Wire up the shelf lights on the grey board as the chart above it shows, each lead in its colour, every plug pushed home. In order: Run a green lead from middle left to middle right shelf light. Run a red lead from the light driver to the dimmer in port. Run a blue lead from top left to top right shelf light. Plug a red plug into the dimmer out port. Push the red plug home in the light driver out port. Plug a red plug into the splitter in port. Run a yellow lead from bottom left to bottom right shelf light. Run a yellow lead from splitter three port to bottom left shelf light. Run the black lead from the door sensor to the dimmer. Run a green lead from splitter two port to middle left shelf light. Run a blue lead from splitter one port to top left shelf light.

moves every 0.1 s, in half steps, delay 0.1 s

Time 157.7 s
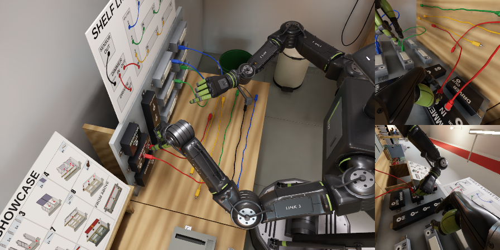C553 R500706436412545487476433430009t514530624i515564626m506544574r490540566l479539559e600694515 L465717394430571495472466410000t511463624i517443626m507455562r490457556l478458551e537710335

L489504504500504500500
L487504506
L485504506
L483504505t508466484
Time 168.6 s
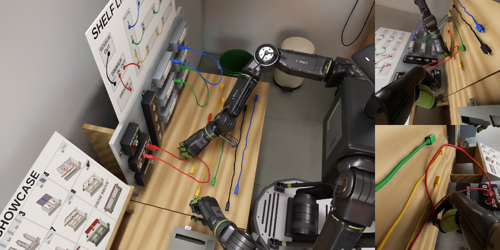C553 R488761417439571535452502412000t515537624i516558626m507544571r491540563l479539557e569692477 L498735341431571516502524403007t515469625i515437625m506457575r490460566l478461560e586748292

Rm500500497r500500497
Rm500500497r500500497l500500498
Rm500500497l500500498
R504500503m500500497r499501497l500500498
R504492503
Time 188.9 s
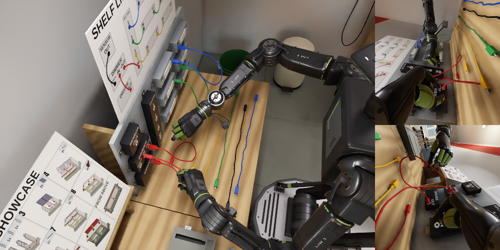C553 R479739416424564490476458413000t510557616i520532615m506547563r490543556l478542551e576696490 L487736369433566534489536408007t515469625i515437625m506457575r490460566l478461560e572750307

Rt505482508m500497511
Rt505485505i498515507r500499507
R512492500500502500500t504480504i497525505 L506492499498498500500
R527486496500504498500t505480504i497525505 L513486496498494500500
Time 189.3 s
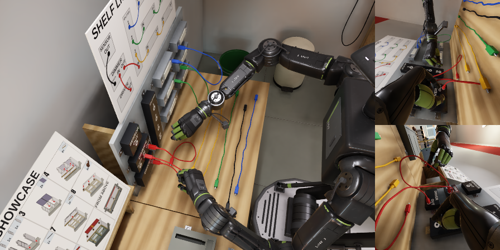C553 R480739416424564491475458413000t508545621i518543622m506544574r490540566l478539560e576695491 L487735369433566533489536407007t515469625i515437625m506457575r490460566l478461560e572750307

R552478490501508494500 L526476492496488499500
R577470486499514492500 L534464487494482497500
R591464486500518490500t501499500 L541456484494478497500
R595464487500518488500t501500500 L543456485492476497500t500502500i500498500
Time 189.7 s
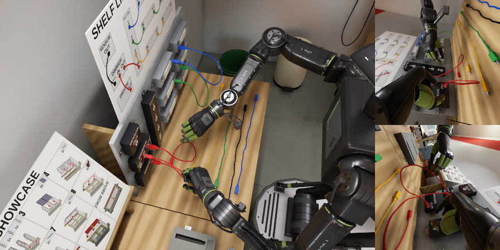C553 R495733414427568498465459416008t513530624i516564626m506544574r490540566l478539560e579681494 L494729366431568523502533406007t515469625i515437625m506457575r490460566l478461560e574749303

R594470495500516490500e521432505 L544460493490476496500
R590480508499516494500t501500501i499499500e524456514 L542466503490476496500
R580498531495512503500e532502538 L538478526491478494500
R570518554492508513500 L536488550489478494500
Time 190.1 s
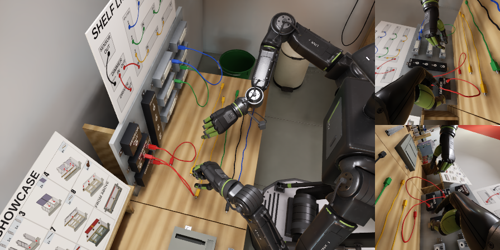C553 R515729416429570505454459421008t514530625i515563626m506544574r490540566l478539560e585673499 L503722366431572505520526405010t515471625i515436625m506457575r490460566l478461560e571746302

R563532573489506520500 L534498568487478494500
R560538580488504524500 L534502576487478492500e445496580
R560540582488504524500 L534504576489478492500e447496593
R556538580488504524500 L533504574491478494500e455492594
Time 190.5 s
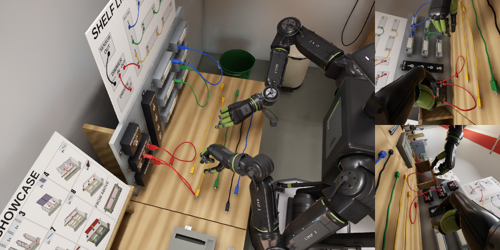C553 R527737433419558502459445428008t515530625i515563626m506544574r490540566l478539560e603694517 L510723382436575487537515408010t515471625i515436625m506457575r490460566l478461560e559745319

R549528575488510524500 L524510565492476497500
R540516569491516521500e577540524 L515518557496474499500
R530506566491522517500e556520515 L507526548502472502500
R523496560489528517500 L500530540505470507500
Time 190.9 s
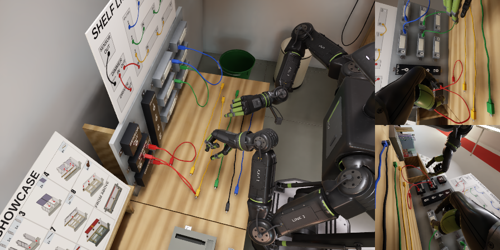C553 R536740449411545507461432438008t515530625i515563626m506544574r490540566l478539560e621704523 L513728395441575472555512417010t515471625i515436625m506457575r490460566l478461560e554745335

R519492558489530517500 L498534538505468507500
R517490557490530515500 L498534540507468507500
R517490559492530515500 L496532540507468509500
R519490560492532515500 L496532538507468509500
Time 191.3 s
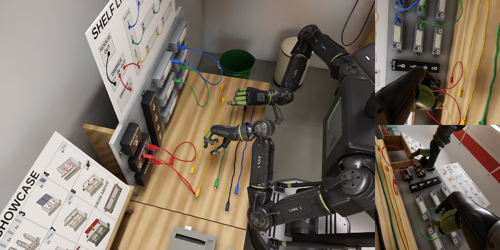C553 R539738461410537522457424452008t515530625i515563626m506544574r490540566l478539560e627707524 L512735402444574462571518431010t515471625i515436625m506457575r490460566l478461560e556748344

R516492551492528513500e506508499 L488530537503468505500
R514492539492522511500 L474528534500470502500
R508494526495514507500 L454522531498470498500
R504496511499508504500 L435518528493470493500e482460560
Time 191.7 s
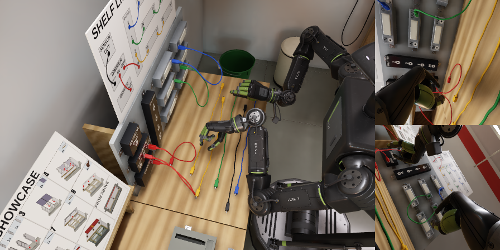C553 R542737473412531536456417465008t515530625i515563626m506544574r490540566l478539560e630709524 L508742410453573450585521451010t515471625i515436625m506457575r490460566l478461560e558748356

L423514526491472491500e463434553
R500498498 L417514525489472490500e455416552
R500498498500500500500 L420514518491474491500e464414551
L430514507493478491500e475422545
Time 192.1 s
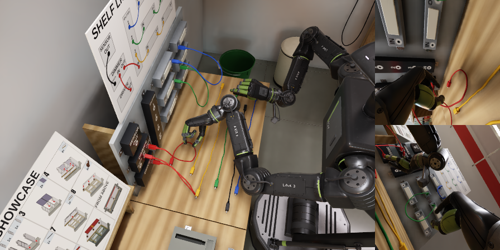C553 R542737474413530539456417466008t515530625i515563626m506544574r490540566l478539560e630709524 L489746416474571434596510473010t515471625i515436625m506457575r490460566l478461560e550730371

L445516491497486493500e482444521
L459520475500494498500e483472495
L467520466e481488477
L471520465e484494473
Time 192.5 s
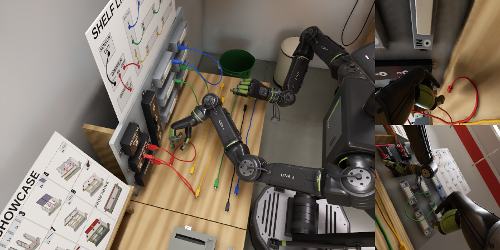C553 R542737474413530539456417466008t515530625i515563626m506544574r490540566l478539560e630709524 L480750413481570431598507480010t515471625i515436625m506457575r490460566l478461560e547723374

L480514473e487494478
L489510482e490494486
L494504489
L499500494
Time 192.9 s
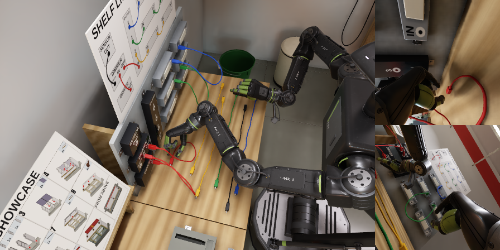C553 R542737474413530538456417466008t515530625i515563626m506544574r490540566l478539560e630709524 L476754408481570432598507480010t515471625i515436625m506457575r490460566l478461560e544721368

hold
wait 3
R501498496
R501498494 L501498494
R501498494
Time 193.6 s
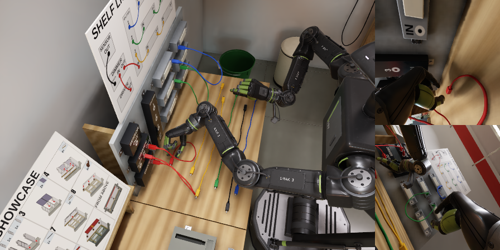C553 R542737474413530539456417466008t515530625i515563626m506544574r490540566l478539560e629709524 L476754408481571432598507480010t515471625i515436625m506457575r490460566l478461560e544722368

hold
hold
L498504498498500498500
L496512497499498496500e501490508
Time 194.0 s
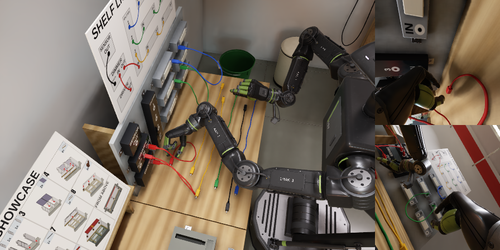C553 R542737474413530539456417466008t515530625i515563626m506544574r490540566l478539560e629709524 L476754407481571432598507480010t515471625i515436625m506457575r490460566l478461560e544722367

L494518497501498494500e499488508
L492520497501500496500e501494506
L496520497500500498500e503498507
L500518498e501498504
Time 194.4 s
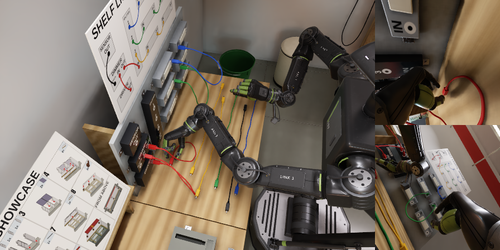C553 R542737474413530539456417466008t515530625i515563626m506544574r490540566l478539560e629709524 L474759407484571431598503480010t515471625i515436625m506457575r490460566l478461560e544720369

L501514496e500498502
L501508496e498496500
hold
hold
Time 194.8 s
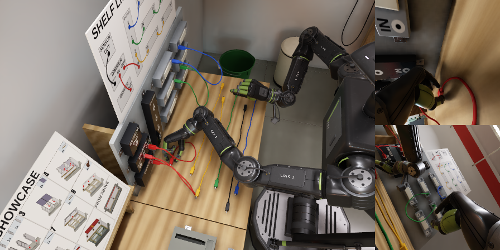C553 R542737474413530539456417466008t515530625i515563626m506544574r490540566l478539560e629709524 L474762407484571431598503481010t515471625i515436625m506457575r490460566l478461560e544719369

hold
Lt500494500i500505500
hold
Lt500494500i500505500
Lt500495500i500505500
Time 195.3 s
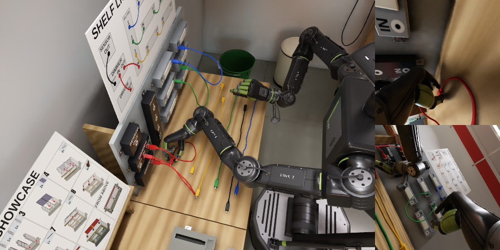C553 R542737474413530539456417466008t515530625i515563626m506544574r490540566l478539560e629709524 L474762407484571431598503481004t515467625i516439626m506457575r490460566l478461560e544719369

Lt500499500i500502500
Lt501488496i502512496m500500498r500500498l501500498
Lt503476490i504523490m500500497r500500497l501500497
Lt504468484i506530484m500500497
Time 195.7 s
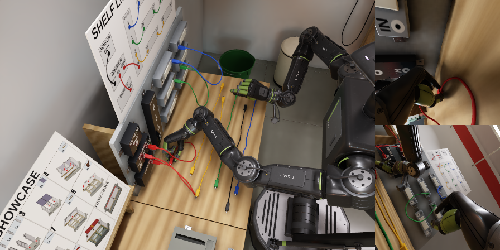C553 R542737474413530539456417466008t515530625i515563626m506544574r490540566l478539560e629709524 L474762407484571431598503481001t515465625i516442626m506457574r490460565l479461559e544719369

Lt504470485m500500497r500500497l501500497
Lt506470486i501531483m500500497r500500497
L500500498t510471487m500500497l501500497
Lt511470486i505530484m500500497r500500497
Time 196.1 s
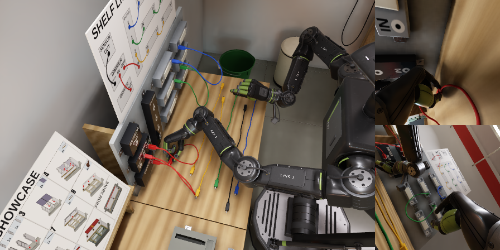C553 R542737474413530539456417466008t515530625i515563626m506544574r490540566l478539560e629709524 L474762407484571431598503481000t510463623i517443625m506457570r490460562l479461556e544719369

hold
Lt507477491i503522490l500500499
Lt501493498i501507498m500500501r500500501l500500501
Lt497501500i500499500
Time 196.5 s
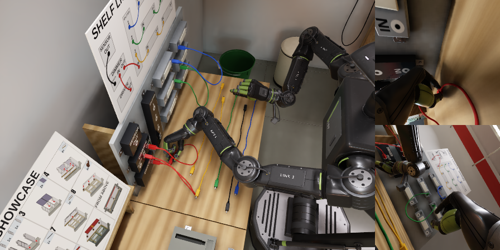C553 R542737474413530539456417466008t515530625i515563626m506544574r490540566l478539560e629709524 L474762407484571431598503481000t514464624i517443625m506456568r490460560l479461554e544719369

Lt498503500i500497500
Lt499505500i500495500m500500501r500500501
Lt502510500i499490500m500500502r500500502l500500502
Lt503508500i498489500m500501503r500499503l500500503
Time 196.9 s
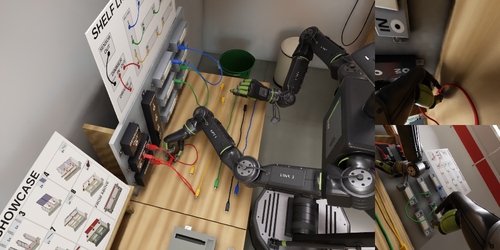C553 R542737474413530539456417466008t515530625i515563626m506544574r490540566l478539560e629709524 L474762407484571431598503481005t511468624i517439625m506456569r490460561l479461555e544719369

Lt503505500i498493500m500501503r500499503
Lt502501500i499499500m500500502r500500502
Li500502500m500500502r500500502l500500502
Lm500499502
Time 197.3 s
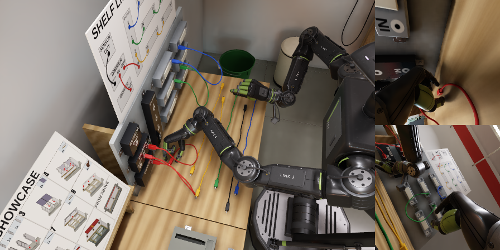C553 R542737474413530539456417466008t515530625i515563626m506544574r490540566l478539560e629709524 L474762407484571431598503481016t514475624i515430625m506457572r491459564l479461558e544719369

L503492496
L505484497500502500500
L505474497
L507468495500502502500
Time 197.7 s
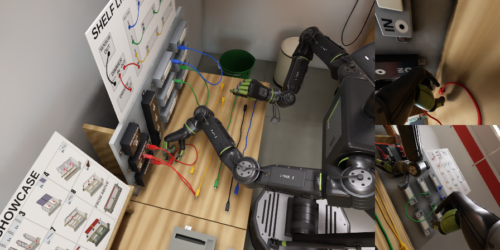C553 R542737474413530539456417466008t515530625i515563626m506544574r490540566l478539560e629709524 L475759407484571431598503480015t515475624i515432625m506457574r491459566l479461559e543719368

L507474495
L505484497
L502490498
hold
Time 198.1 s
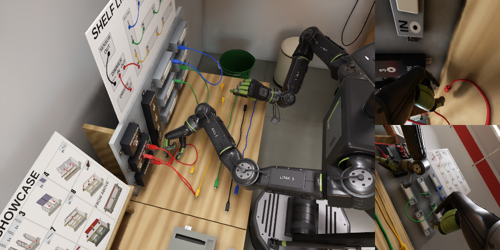C553 R542737474413530539456417466008t515530625i515563626m506544574r490540566l478539560e629709524 L475755406483571431598504479015t515475624i515432625m506457574r491459566l479461559e542718366

L501498496502500500500
hold
hold
L502504498498506498500t500499500i499501500
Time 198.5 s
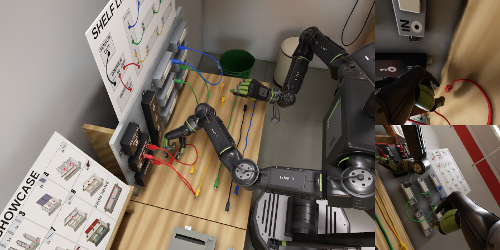C553 R542737474413530539456417466008t515530625i515563626m506544574r490540566l478539560e629709524 L475755406483571432598504479015t515475624i515432625m506457574r491459566l479461559e542718366

L500508500499514496500t501492498i501508498m500500499l500500499
L498514500499520494500t501497500i500503500m500500501l501500500
L498518500499520494500t501491498i501510498m500500499r500500499l500500499
L498520498499514496500t499501501i499499501m500500501r500500501l500500501
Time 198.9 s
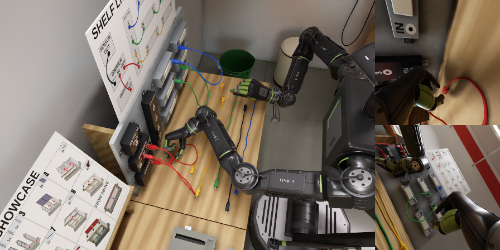C553 R542737474413530539456417466008t515530625i515563626m506544574r490540566l478539560e629709524 L475758407477571434594500467008t516470623i516437625m506457574r491459566l479461559e542720362

L500518498t500491498i501509497m500500499r500500499l500500499
L502514498t499504501i499496501m500500501r500500501l500500501
L502508498
L500504498i499494502
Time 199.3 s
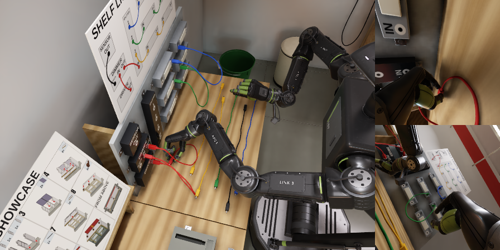C553 R542737474413530538456417466008t515530625i515563626m506544574r490540566l478539560e629709524 L474762407476571434593499464004t515467623i516439624m506457574r491460566l479461559e542721361

L500500498
hold
Lt500495500i500504500
hold
Li501505500
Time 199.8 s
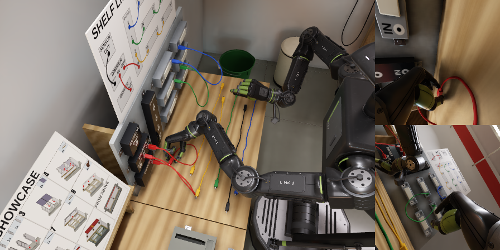C553 R542737474413530539456417466008t515530625i515563626m506544574r490540566l478539560e629709524 L474762407475571434593499464007t515469624i515437626m506457574r491459566l479461560e542721361

Lt501496501i501506500
Li501507500
Lt500496500i501508499
Lt500494498i501509497
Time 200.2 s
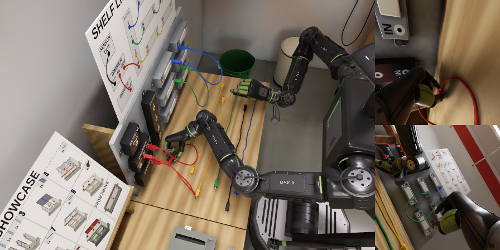C553 R542737474413530539456417466008t515530625i515563626m506544574r490540566l478539560e629709524 L474762407475571434593499464002t515465625i515440627m506457574r491459566l479461560e542721361

Lt502482493i504520492m500500497r499500497l500499498
Lt503471487i506530485l501500497
Lt504468485i507533483m500500497
Li506534482m500500497r500500497l501499497
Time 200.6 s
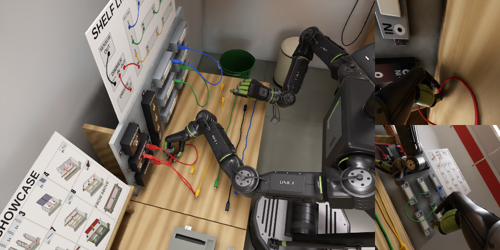C553 R542737474413530538456417466008t515530625i515563626m506544574r490540566l478539560e629709524 L474762407475571434593499464000t515463624i516441626m506456572r490460564l479461558e542721361

Lm500500497l501500497
Lm500500497r500500497
Lm500500497r500500497l500500498
hold
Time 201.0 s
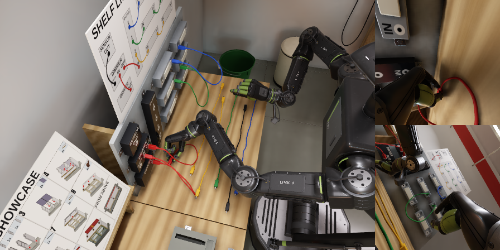C553 R542737474413530538456417466008t515530625i515563626m506544574r490540566l478539560e629709524 L474762407475571434593499464000t514463624i516442626m506456569r490460561l479461555e542721361

L503500496m500500497r500499497l500500498
R500492498 L506494499
R500484498 L510486500t505470485m500500497r500499498l500499498
R501476496 L514472500500502500500t505472487i506530485m500500497r500499498
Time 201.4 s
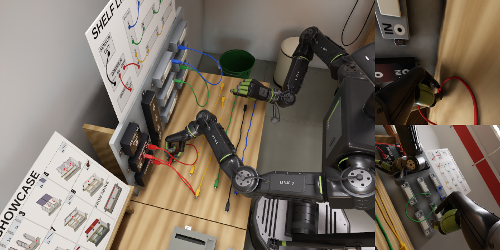C553 R542736474413530538456417466008t515530625i515563626m506544574r490540566l478539560e630709524 L475761407476571434593499464000t514463624i516442626m507456566r490459558l479460553e542721361

R501472492 L520462501500504500500t504480492i504523490
R501478484501502504500 L526460504502512498500t503487495i503517493m500499498r500499499l500499499
R498488475503502507500 L532464505503520496500t502486495r500499499l500499499
R495496469505504509500 L536470506501526496500t502484494i503519493
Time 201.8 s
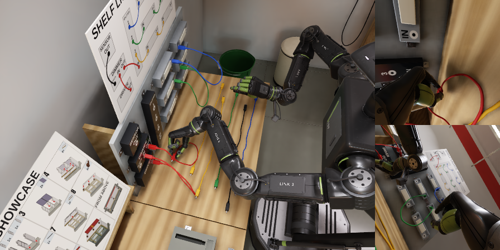C553 R542731472412528539458416466008t515530625i515563626m506544574r490540566l478539560e627709524 L479754409471572437590499457000t516464624i516442626m507455563r490458556l478459551e540720356

R495502465507504509500 L538472506501532496500t502480493i503521492e492496458
R496506463507504509500 L538472504501534496500t502483494i503518493r499499500e491490454
R494504463505504509500 L538472504501534496500t502480492i504521491
R494504465505500505500e462516484 L532476505503534496500t503477491i505524490
